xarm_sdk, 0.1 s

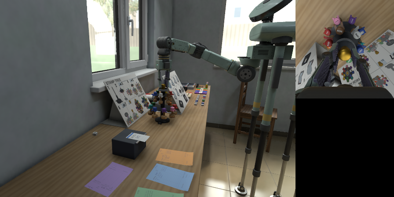R 717 282 237, 0 0 -100, 73 68 0, 30. Base. Camera 437 1355 436, 32 -91 -25, -94 -34 0
arm.set_servo_cartesian([717.0, 282.5, 237.4, -179.9, -0.2, 132.9])
arm.set_gripper_position(210)
base.move(0.0, 0.0, 0.0)

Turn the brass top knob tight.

arm.set_servo_cartesian([718.0, 282.6, 238.4, -179.9, -0.2, 104.9])
arm.set_gripper_position(0)
